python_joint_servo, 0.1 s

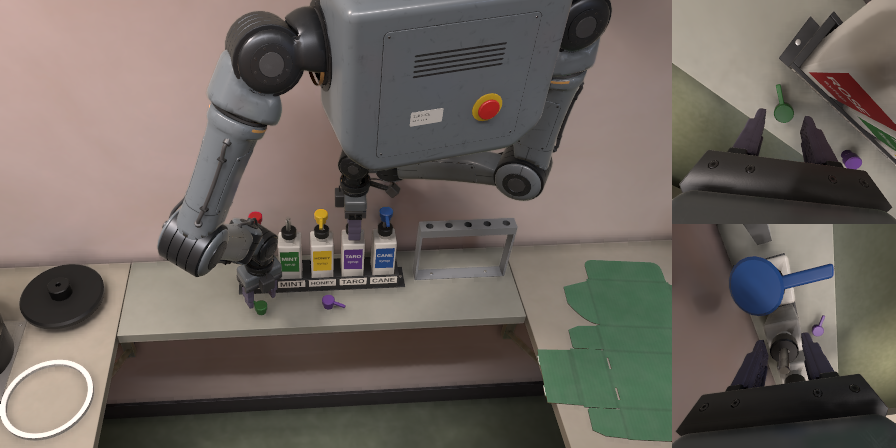R joints -1 5 -48 86 -15 -81 -12, 272 22 193, -1 0 -100, -97 26 0, 48. L joints -14 29 -35 78 -14 -45 -110, 230 270 62, 10 3 -99, 30 -95 0, 50. Torso joints 764. Base. Camera -826 390 1336, 69 -20 -70, -27 -96 1
right.servo_j([-0.022, 0.079, -0.841, 1.494, -0.262, -1.422, -0.209])
right.gripper.move(0.048)
left.servo_j([-0.241, 0.511, -0.610, 1.360, -0.237, -0.789, -1.916])
left.gripper.move(0.050)
torso.move(0.764)
base.move(0.000, 0.000, 0.000)

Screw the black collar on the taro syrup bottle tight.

right.servo_j([0.018, 0.094, -0.846, 1.479, -0.480, -1.409, -0.436])
